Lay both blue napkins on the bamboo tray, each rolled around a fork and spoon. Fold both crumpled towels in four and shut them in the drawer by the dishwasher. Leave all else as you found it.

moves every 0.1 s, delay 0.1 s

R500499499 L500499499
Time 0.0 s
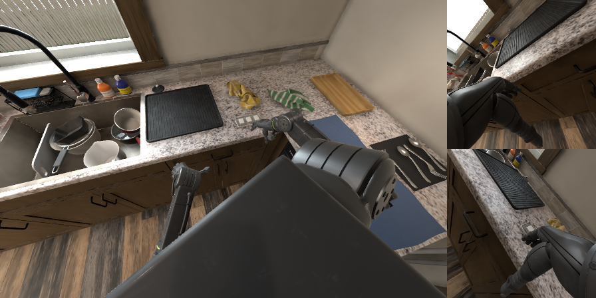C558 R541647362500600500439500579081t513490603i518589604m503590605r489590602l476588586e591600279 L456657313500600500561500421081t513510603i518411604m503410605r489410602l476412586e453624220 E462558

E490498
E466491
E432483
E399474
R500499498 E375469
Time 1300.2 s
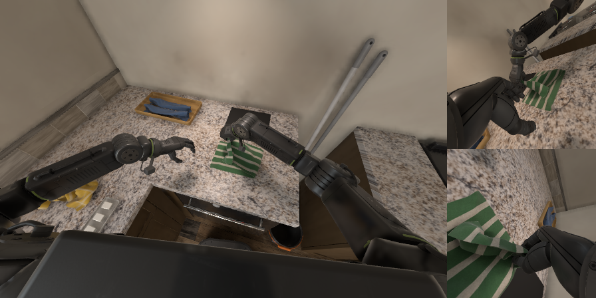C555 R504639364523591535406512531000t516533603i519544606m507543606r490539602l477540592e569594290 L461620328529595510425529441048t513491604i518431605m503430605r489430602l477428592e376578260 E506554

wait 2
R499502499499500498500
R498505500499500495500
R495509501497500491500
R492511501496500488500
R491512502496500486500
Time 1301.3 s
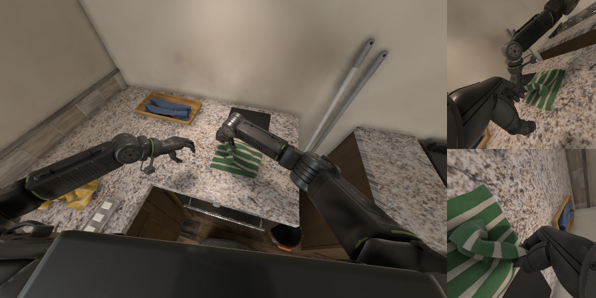C555 R501645365542586529411534530000t516533603i519544606m507543606r490539602l477540592e557591295 L461620328529595510425529441048t513491604i518431605m503430605r489430602l477428592e376578260 E506554

R493510500495500486500e462485508
R494509500496500487500e463484507
R496507500497500488500e465484506
R498505500497500490500e469488502
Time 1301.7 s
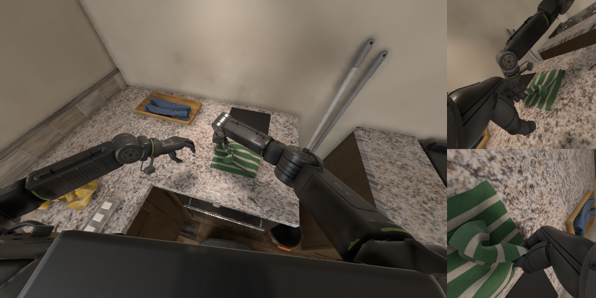C555 R499649365555580524417549527000t516533603i519544606m507543606r490539602l477540592e545587298 L461620328529595510425529441048t513491604i518431605m503430605r489430602l477428592e376578260 E506554

R499502499498500493500e476490501
R500500498499500496500
hold
R501499499
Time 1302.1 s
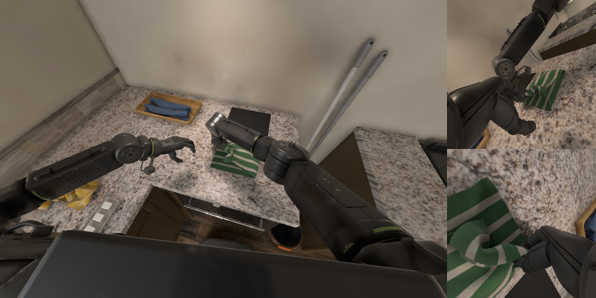C555 R499651365563575522423558525000t516533603i519544606m507543606r490539602l477540592e537583298 L461620328529595510425529441048t513491604i518431605m503430605r489430602l477428592e376578260 E506554

hold
hold
R501499498
hold
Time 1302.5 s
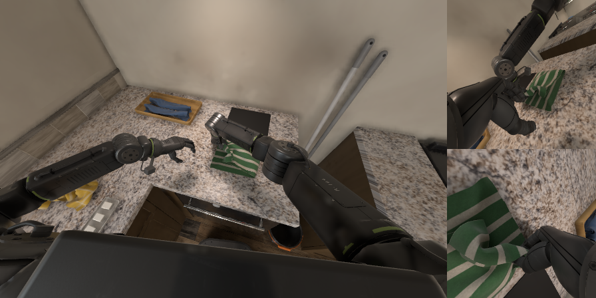C555 R498651365563574522423558526000t516533603i519544606m507543606r490539602l477540592e536583298 L461620328529595510425529441048t513491604i518431605m503430605r489430602l477428592e376578260 E506554

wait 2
Rt501529484i497479489m497490494l500501500
Rt499518493i498489495m497494496r500504500l499504500
Rt497504500i499500499m497501499r500508500l500507500
Rt497498501i500503499m499504500r500508500l500508500
